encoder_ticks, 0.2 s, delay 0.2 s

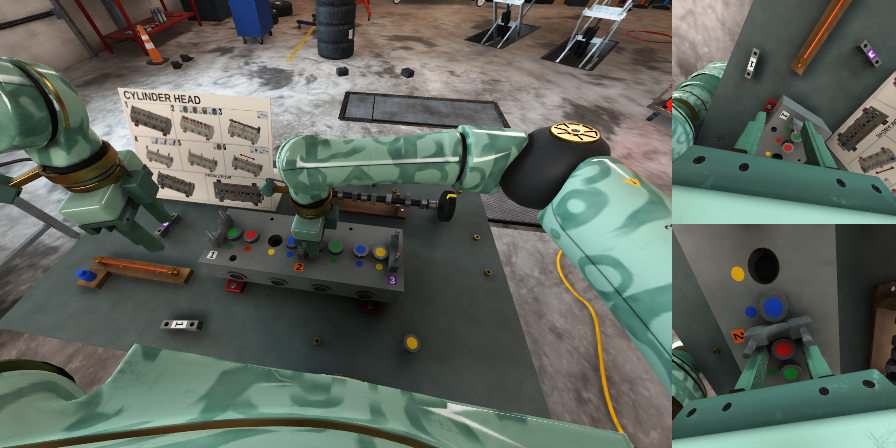R joints 93 -3 -97 90 118 -100 34, 380 90 116, 0 0 -100, 100 0 0, 46. L joints 133 86 -117 139 137 -116 21, 304 341 217, 0 0 -100, 94 34 0, 50. Torso joints 351. Base. Camera 134 11 529, 59 9 -80, 15 -99 0
3110,2015,941,3075,3386,916,2435,46,3561,3025,713,3626,3609,732,2288,50,351,0,0,2048

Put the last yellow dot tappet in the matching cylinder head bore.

3137,2017,952,3083,3418,903,2443,46,3561,3025,713,3627,3609,732,2288,50,351,0,0,2048
